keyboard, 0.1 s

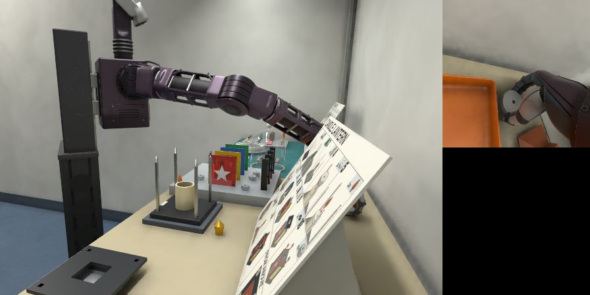R 340 300 702, 0 100 0, 55 0 -84, 45, tips 12 8 105, 20 65 106, 5 68 106, -8 34 55, -18 33 50. Base. Camera 287, 0 20 98, 100 -2 0

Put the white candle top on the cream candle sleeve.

> a2 r14 w3 q2 x17 thumb 0 6 -1 index 0 -3 0 middle 0 -3 -1 ring 0 0 -1 little 0 0 -1
